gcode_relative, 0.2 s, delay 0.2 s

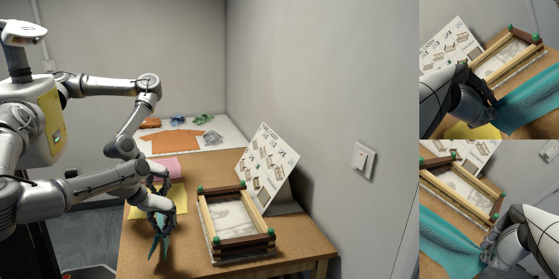R 478 -348 155, 0 0 -100, 100 0 0, 3, tips 16 34 134, 23 53 135, 6 53 136, -11 51 131. L 472 -147 156, 0 0 -100, -100 0 0, 3, tips 17 -42 133, 25 -62 135, 7 -61 136, -11 -57 132. Base. Camera 492 -1099 771, 17 90 -39, 98 -20 -2

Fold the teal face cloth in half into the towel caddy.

T1 G91 G1 X15.9 Y8.5 Z8.0 A0.5 B-0.1 C0.0 S0.0
T2 G91 G1 X15.7 Y7.9 Z7.7 A-0.4 B0.3 C-0.1 S0.1
T2 M100 (thumb) 0.5 -0.9 0.5
T2 M100 (index) -0.2 1.2 0.3
